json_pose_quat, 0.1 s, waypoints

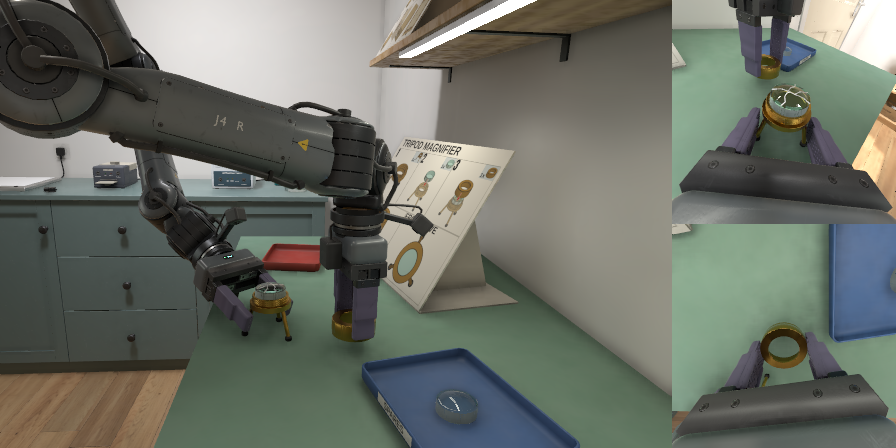R 450 -185 45, 0 0 -100, -2 -100 0, 59. L 347 -91 29, 42 -82 -37, -89 -46 0, 65. Base. Camera 218 -729 317, 34 91 -23, 94 -34 2
{"right": {"position": [0.450, -0.185, 0.045], "rotation": [0.001, 1.000, -0.010, -0.001], "gripper": 0.059}, "left": {"position": [0.347, -0.091, 0.029], "rotation": [0.292, 0.708, -0.431, 0.477], "gripper": 0.065}, "base": [0.000, 0.000, 0.000]}

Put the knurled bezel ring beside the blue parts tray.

{"right": {"position": [0.451, -0.185, 0.027], "rotation": [0.000, 1.000, -0.018, 0.003], "gripper": 0.047}, "left": {"position": [0.347, -0.091, 0.027], "rotation": [0.291, 0.710, -0.427, 0.478], "gripper": 0.054}, "base": [0.000, 0.001, 0.000]}
